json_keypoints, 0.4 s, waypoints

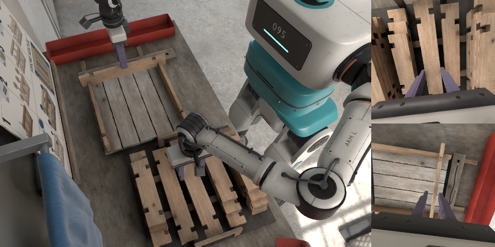R 471 -367 932, 1 2 -100, -14 -99 -2, 34. L 456 94 847, 0 0 -100, 99 -15 0, 49. Base. Camera 658 411 1709, -27 -47 -84, -87 49 1
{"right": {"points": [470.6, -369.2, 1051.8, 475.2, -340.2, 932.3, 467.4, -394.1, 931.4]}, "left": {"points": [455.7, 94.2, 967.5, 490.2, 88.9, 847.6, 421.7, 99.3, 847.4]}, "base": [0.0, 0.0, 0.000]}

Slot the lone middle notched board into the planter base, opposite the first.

{"right": {"points": [455.5, -318.6, 1063.6, 463.9, -268.1, 951.7, 455.9, -320.9, 940.6]}, "left": {"points": [465.2, 83.0, 1050.2, 485.1, 83.0, 928.2, 426.0, 82.0, 933.0]}, "base": [-0.2, 0.0, 0.000]}
